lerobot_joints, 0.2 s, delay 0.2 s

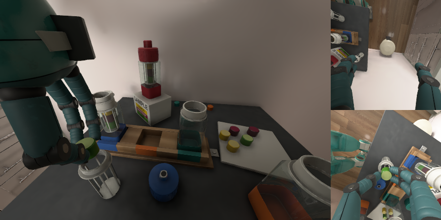R joints 102 14 -79 101 90 -84 82, 290 123 136, 0 1 -100, 90 43 0, 17, tips 0 -18 145, 12 16 147, -12 17 146. L joints 88 90 -58 92 104 -104 -64, 439 421 317, 1 0 -100, -1 100 0, 126, tips 0 75 145, 12 -74 147, -12 -74 147. Torso joints 480. Base. Head 4 33. Camera 197 6 254, 84 5 -55, 6 -100 0
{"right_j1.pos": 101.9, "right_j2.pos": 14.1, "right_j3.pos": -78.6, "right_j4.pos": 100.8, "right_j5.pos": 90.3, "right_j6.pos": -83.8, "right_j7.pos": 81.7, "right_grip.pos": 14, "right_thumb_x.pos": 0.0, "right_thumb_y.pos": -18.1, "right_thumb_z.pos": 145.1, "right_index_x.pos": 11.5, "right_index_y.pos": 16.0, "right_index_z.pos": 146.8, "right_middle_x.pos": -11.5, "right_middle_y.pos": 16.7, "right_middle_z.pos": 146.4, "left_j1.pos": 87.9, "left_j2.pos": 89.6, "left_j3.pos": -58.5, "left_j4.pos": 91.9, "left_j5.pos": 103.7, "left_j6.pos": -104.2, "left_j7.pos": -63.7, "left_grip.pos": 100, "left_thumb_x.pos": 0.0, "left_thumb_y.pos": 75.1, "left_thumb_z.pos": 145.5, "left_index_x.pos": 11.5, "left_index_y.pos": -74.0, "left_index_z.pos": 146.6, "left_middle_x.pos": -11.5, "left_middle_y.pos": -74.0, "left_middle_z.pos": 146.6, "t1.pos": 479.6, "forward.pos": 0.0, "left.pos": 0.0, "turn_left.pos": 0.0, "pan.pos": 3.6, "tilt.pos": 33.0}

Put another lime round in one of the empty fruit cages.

{"right_j1.pos": 101.1, "right_j2.pos": 13.8, "right_j3.pos": -79.5, "right_j4.pos": 100.9, "right_j5.pos": 89.2, "right_j6.pos": -83.1, "right_j7.pos": 82.0, "right_grip.pos": 2, "right_thumb_x.pos": 0.0, "right_thumb_y.pos": -13.7, "right_thumb_z.pos": 144.0, "right_index_x.pos": 11.5, "right_index_y.pos": 11.7, "right_index_z.pos": 145.9, "right_middle_x.pos": -11.5, "right_middle_y.pos": 13.2, "right_middle_z.pos": 145.5, "left_j1.pos": 87.8, "left_j2.pos": 89.6, "left_j3.pos": -58.5, "left_j4.pos": 91.9, "left_j5.pos": 103.7, "left_j6.pos": -104.2, "left_j7.pos": -63.7, "left_grip.pos": 100, "left_thumb_x.pos": 0.0, "left_thumb_y.pos": 75.1, "left_thumb_z.pos": 145.4, "left_index_x.pos": 11.5, "left_index_y.pos": -74.0, "left_index_z.pos": 146.6, "left_middle_x.pos": -11.5, "left_middle_y.pos": -74.0, "left_middle_z.pos": 146.6, "t1.pos": 479.6, "forward.pos": -0.2, "left.pos": 0.1, "turn_left.pos": 0.0, "pan.pos": 3.6, "tilt.pos": 33.0}
